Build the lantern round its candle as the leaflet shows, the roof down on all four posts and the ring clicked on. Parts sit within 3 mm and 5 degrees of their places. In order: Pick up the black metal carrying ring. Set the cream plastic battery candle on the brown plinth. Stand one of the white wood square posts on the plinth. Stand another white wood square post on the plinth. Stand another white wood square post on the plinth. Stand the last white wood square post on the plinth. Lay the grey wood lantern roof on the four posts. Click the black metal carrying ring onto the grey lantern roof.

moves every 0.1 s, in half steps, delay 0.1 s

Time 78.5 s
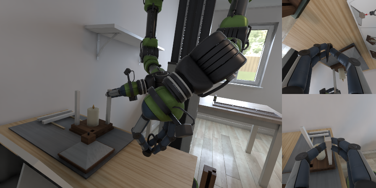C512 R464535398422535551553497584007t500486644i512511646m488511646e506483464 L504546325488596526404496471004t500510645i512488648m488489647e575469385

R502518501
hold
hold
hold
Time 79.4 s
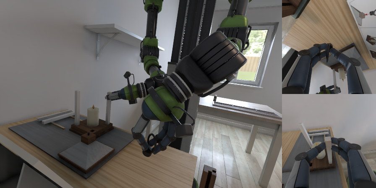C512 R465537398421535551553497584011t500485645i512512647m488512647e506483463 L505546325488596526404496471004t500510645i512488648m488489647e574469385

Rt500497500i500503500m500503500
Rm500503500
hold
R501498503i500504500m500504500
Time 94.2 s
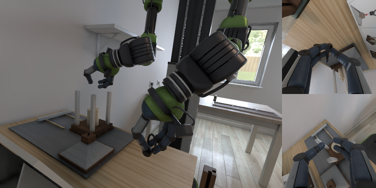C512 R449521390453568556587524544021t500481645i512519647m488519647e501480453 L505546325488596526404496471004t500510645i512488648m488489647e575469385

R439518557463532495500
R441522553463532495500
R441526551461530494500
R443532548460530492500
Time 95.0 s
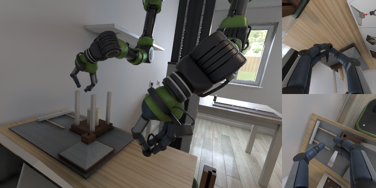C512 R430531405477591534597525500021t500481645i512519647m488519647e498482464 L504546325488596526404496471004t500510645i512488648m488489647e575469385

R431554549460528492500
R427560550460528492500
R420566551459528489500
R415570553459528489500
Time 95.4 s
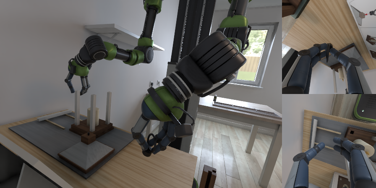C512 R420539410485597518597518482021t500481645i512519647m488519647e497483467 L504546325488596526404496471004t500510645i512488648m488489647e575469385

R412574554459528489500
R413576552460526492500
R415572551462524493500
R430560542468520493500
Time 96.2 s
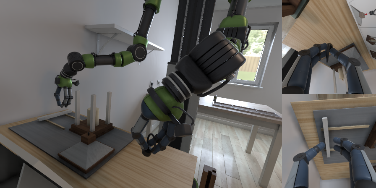C512 R396560423497598483589495455021t500481645i512519647m488519647e486481466 L504546325488596526404496471004t500510645i512488648m488489647e575469385

hold
hold
hold
R502498501
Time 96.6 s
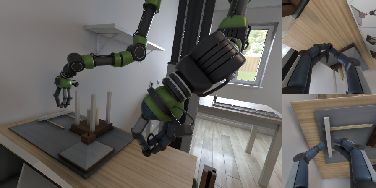C512 R395560423496598482589495455021t500481645i512519647m488519647e486481467 L504546325488596526404496471004t500510645i512488648m488489647e575469385

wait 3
R503520499
R503544499
R504560500
R503560499
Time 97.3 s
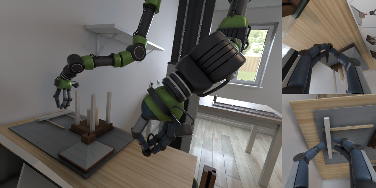C512 R396564423496598482589495455021t500481645i512519647m488519647e484481465 L504546325488596526404496471004t500510645i512488648m488489647e575469385

R503540499500502500500
hold
R502506501
R502500501
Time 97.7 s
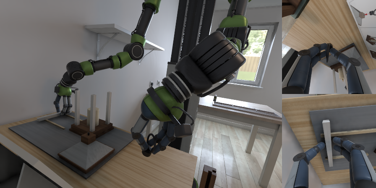C512 R396571423497598483589495454021t500481645i512519647m488519647e482480464 L504546325488596526404496471004t500510645i512488648m488489647e575469385

hold
hold
Rt500504500i500495500m500495500
hold
Rt500504500i500495500m500495500
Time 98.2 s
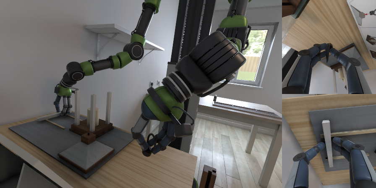C512 R396571423496598482589495454019t500481645i512518647m488518647e482480464 L504546325488596526404496471004t500510645i512488648m488489647e575469385

Rt500504500i500494500m500495500
Rt500504500i500494500m500495500
Rt500504498i500496498m500496498
Rt500516492i500487494m500487494
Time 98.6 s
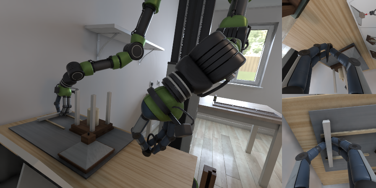C512 R396571423496598482589495454011t500485646i512513648m488513647e482480464 L504546325488596526404496471004t500510645i512488648m488489647e575469385

Rt500527485i500479489m500479490
Rt500529483i500477488m500477488
Ri500476488m500476488
hold
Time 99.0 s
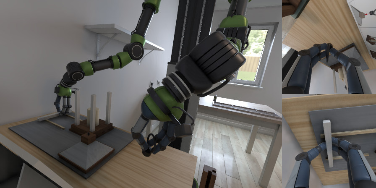C512 R396571423496598483589495454007t500487644i512512646m488512646e482480464 L504546325488596526404496471004t500510645i512488648m488489647e575469385

hold
R502472501 L502498505494508500500
R502448501498502499500 L501498509487516499500
R504434500490510493500 L501498513481526499500
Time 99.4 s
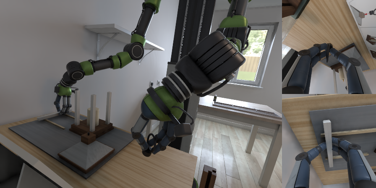C512 R396570423496598483589495454007t500487644i512512646m488512646e482480464 L504546325488596525404495473004t500510645i512488648m488489647e575469385

R508438501481520488500 L499498517477532497500
R510454502477528484500 L500500520474538495500
R509468499474532480500 L500500522471540496500
R509480499473534478500 L498500521471542496500
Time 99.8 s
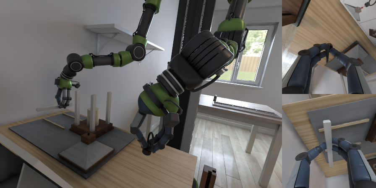C512 R397561423500596474583485446007t500488644i512512646m488512646e485481467 L504546327494599514401495491004t500510645i512488648m488489647e575471388

R509484499471534477500 L500500522469540496500
R510486498470536479500 L500500522471542496500
R512486498470536479500 L501500522471542496500
R513486499470536479500 L500500522470542498500
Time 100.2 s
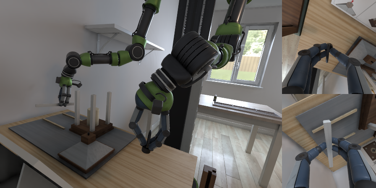C512 R398558422505591458568466435007t500488644i512512646m488512646e484481468 L504547330498600498401498514004t500510645i512488648m488489647e576474394

R513486499473534478500 L500500522470542498500
R513486499473534478500 L500502520470540498500
R514486497473534478500t500526485i500475487m500476487 L501502522471540496500
R516486498473536476500 L501502522471542496500
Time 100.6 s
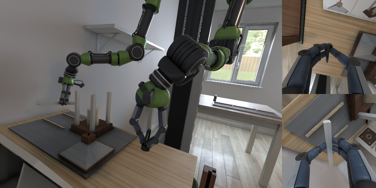C512 R400556421506582444549448430007t500488644i512512646m488512646e484481469 L503547333497598483407504536004t500510645i512488648m488489647e578476399

R516484498473536476500 L501502522471542496500
R517484496473536476500 L501500522471542496500
R519484497473536476500 L502500520472542499500
R519486495473534476500 L502500520472544499500
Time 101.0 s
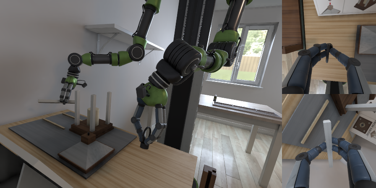C512 R402554420504572431527433431007t500487644i512512646m488512646e485481471 L503547336494595468418513556004t500510645i512488648m488489647e581478404

R521484496473534476500 L502502520472544499500
R521484496474534474500 L501502522473544497500
R521484496474536474500 L501504522473542497500
R522486494475534472500 L502502520473544497500
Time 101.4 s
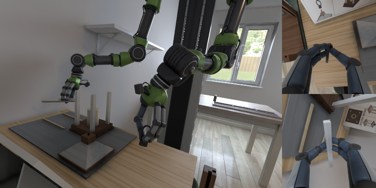C512 R405551419499562421504421438007t500487644i512512646m488512646e487482472 L503548339486589456434524571004t500510645i512488648m488489647e584480409

R522486494475534472500 L502502520475544498500
R519486495475534472500 L502502520475544498500
R519486495476534470500 L502502520474544500500
R519488497476532470500 L504504521474544500500
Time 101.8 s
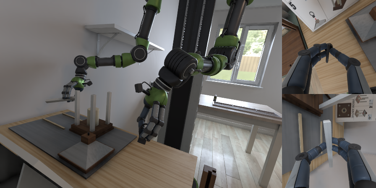C512 R408549418492551414480415451007t500487644i512512646m488512646e490482474 L502548342475582449453536580004t500510645i512488648m488489647e587481413

R517488496476532470500 L504502521475544498500
R517490496476530468500 L502502520477544499500
R514492497476530468500 L502502520477546499500
R512494497477530467500 L502504520477546499500
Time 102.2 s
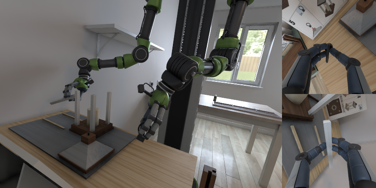C512 R410547417484541410456416470007t500487644i512512646m488512646e492483475 L502548345461574446476549584004t500510645i512488648m488489647e592482417

R512494497475530466500 L502504520477546499500
R510494498475528466500 L502502520477546499500
R509496499475528466500 L502502520477546497500
R509496499475528466500 L503502519479546498500
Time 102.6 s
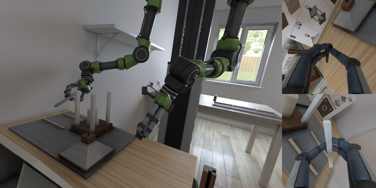C512 R411547417477534409439422486007t500487644i512512646m488512646e493483475 L501549348450569448495558581004t500510645i512488648m488489647e594483419

R510496498475528466500 L503502519479546498500
R517494496476526464500 L503504519479546498500
R521490496475526466500t500526486i500475486 L503504519479546498500
R531488494475526466500 L503502519479546498500
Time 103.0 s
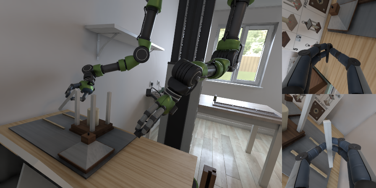C512 R413546416468527409422437509007t500487644i512512646m488512646e495483476 L501549351437563455519568571004t500510645i512488648m488489647e596483420

R540484493475526466500 L503502519481546499500
R551480491475526466500 L503502519481546499500
R561476489474526465500 L501502518481548499500
R571474486474526465500 L501502518481548499500
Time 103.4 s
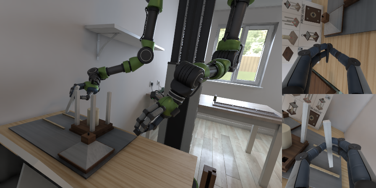C512 R418544415461523411415453525007t500487644i512512646m488512646e500483476 L501550354428560465534574558004t500510645i512488648m488489647e597483421

R578470485474524465500 L501500518482548497500
R584468486474524465500 L501500518482548497500
R589466485473524467500 L499500517482548497500
R589470485473524467500 L499502517482548497500
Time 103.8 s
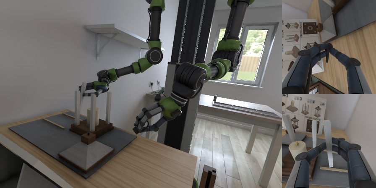C512 R430539413453520414413475543007t500487644i512512646m488512646e514483478 L501550357422558479548578539004t500510645i512488648m488489647e596483420

R583478487474522469500 L500502515484546497500
R565502490480518476500 L503502514486540496500
R544522495487512486500 L501500513488532497500
R522526499 L501500509493520497500
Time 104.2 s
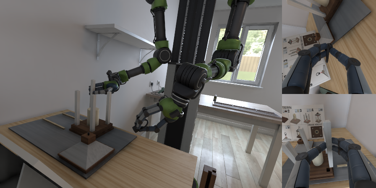C512 R442537411446518418416495555007t500487644i512512646m488512646e528480482 L500551360419559494557580519004t500510645i512488648m488489647e595483419

hold
R504508502498500499500
hold
hold
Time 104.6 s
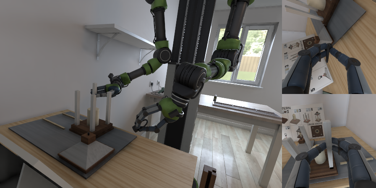C512 R444540411444517419417498556007t500487644i512512646m488512646e529480483 L500551360420560498559580514004t500510645i512488648m488489647e594483418

hold
R499506502
R497512503501498498500
R497518503
R499520502
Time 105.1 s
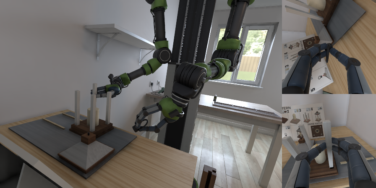C512 R444541411445517418417499556007t500487644i512512646m488512646e528480482 L500551360420560498559580513004t500510645i512488648m488489647e594483418

R501522503
R501520503t500525487i500475486m500475487
R501520503
R502518501
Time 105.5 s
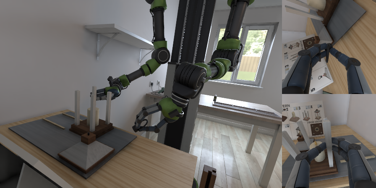C512 R443545411445518418417499555007t500487644i512511646m488512646e525481481 L500551360420560498559580514004t500510645i512488648m488489647e594483418

R502514501
hold
hold
hold
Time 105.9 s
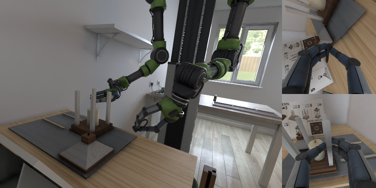C512 R443547411445518418417499555007t500487644i512511646m488512646e524481481 L500551360420560498559580514004t500510645i512488648m488489647e594483418

Rt500520491i500481491m500481491
Rt500507497i500493497m500493497
Rt500499500i500501500m500501500
Rt500498500i500502500m500502500
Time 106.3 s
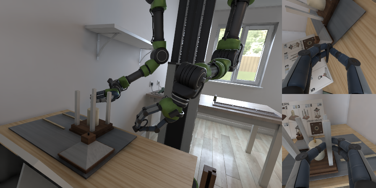C512 R443547411445518418417499555009t500486644i512512646m488512646e524481481 L500551360420559498559580514004t500510645i512488648m488489647e594483418

Rt500497500i500503500m500503500
Rt500497500i500504500m500504500
Rt500487501i500513500m500513500
Rt500486501i500515500m500515500
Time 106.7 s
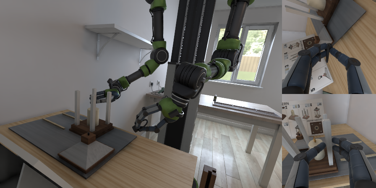C512 R443547411445518418417499555017t500482644i512516646m488517646e524481481 L500551360420560498559580514004t500510645i512488648m488489647e594483418

hold
hold
hold
Rt500499500
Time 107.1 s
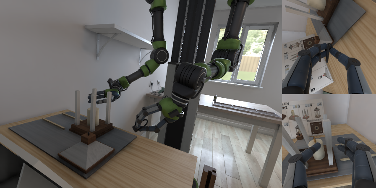C512 R443547411445518418417499555043t500470645i512530647m488530646e524481481 L500551360420560498559580514004t500510645i512488648m488489647e594483418

R503498503
R516490520
R527480540502500501500
R530460552508492497500
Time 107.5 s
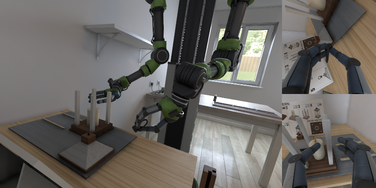C512 R444546412445518418417499555044t500469645i512530647m488530646e524481481 L500551360420560498559580514004t500510645i512488648m488489647e594483418

R523442553516484494500
R510430543524476490500
R496424529530470486500
R482420507536472482500
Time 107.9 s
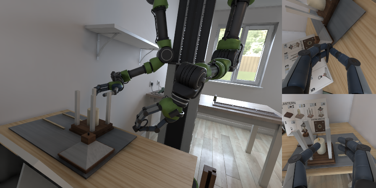C512 R448536420456529415411497546044t500469645i512530647m488530646e533479477 L500551360420559498559580514004t500510645i512488648m488489647e594483418

R472416488539474480500
R465416459541482476500
R462418432541492476500
R468428402540498478500
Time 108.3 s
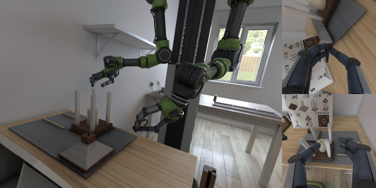C512 R443525417469549419406499535044t500469645i512530647m488530646e529480479 L500551360420560498559580514004t500510645i512488648m488489647e594483418

R476440377538500481500
R489458361532500485500
R499474352527500488500
R513494351524500490500
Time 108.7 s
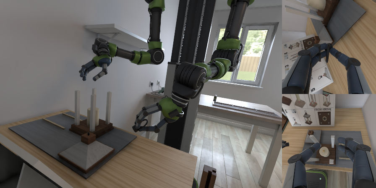C512 R440517398475568431406501535044t500469645i512530647m488530646e516483482 L500551360420560497559580514004t500510645i512488648m488489647e594483418

R521510353523502492500
R535534361522504494500
R545556372520508493500
R556578389518512494500
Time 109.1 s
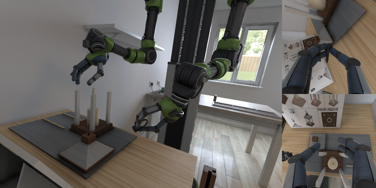C512 R443520375477578441407500536044t500469645i512530647m488530646e502484475 L500551360420560497559580514004t500510645i512488648m488489647e594483418

R562594405518514494500
R565604419517516496500
R563604429515516495500
R555588443512514497500
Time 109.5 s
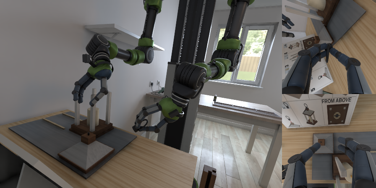C512 R453534359475584451410499543044t500469645i512530647m488530646e498483467 L500551360420560497559580514004t500510645i512488648m488489647e595483418

R543570460510510498500
R527544477
hold
R505508498500502500500
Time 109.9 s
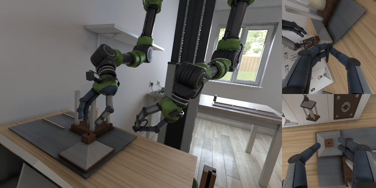C512 R459545353474587457412497548044t500469645i512530647m488530646e497482462 L500551360420560498559580514004t500510645i512488648m488489647e595483418

hold
hold
hold
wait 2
R500516500
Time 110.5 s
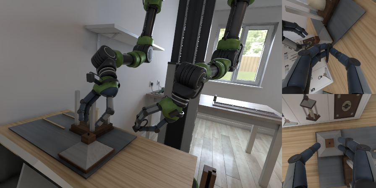C512 R460546352474587458413497549044t500469645i512530647m488530646e497482461 L500551360420560498559580514004t500510645i512488648m488489647e595483418

R498536499
R496554498
R496564498
R496560498
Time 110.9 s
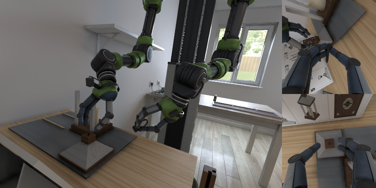C512 R459552352474587458413497549044t500469645i512530647m488530646e495481459 L500551360420560498559580514004t500510645i512488648m488489647e595483418

R498552499
R500534500
hold
hold
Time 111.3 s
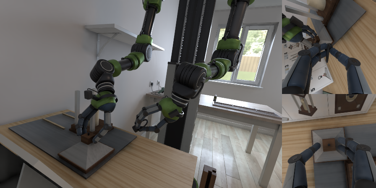C512 R459560352474587458413497549044t500469645i512530647m488530646e494481456 L500551360420560498559580514004t500510645i512488648m488489647e595483418

hold
hold
Rt500504500i500496500m500496500
Rt500505500i500495500m500495500
Ri500495500
